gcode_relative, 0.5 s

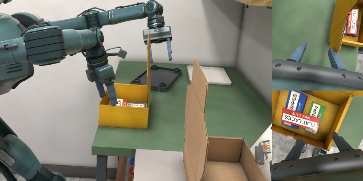R 419 4 888, 25 14 -96, 59 -81 4, 83. L 574 273 973, 22 -46 -86, -97 -6 -21, 64. Base. Camera 632 -1109 1293, -10 94 -32, 99 12 5

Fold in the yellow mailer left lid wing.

T1 G91 G1 X0.0 Y0.0 Z0.0 A0.0 B0.0 C0.0 S84.1
T2 G91 G1 X-36.6 Y-29.7 Z-7.9 A-8.6 B-0.4 C-1.9 S85.2
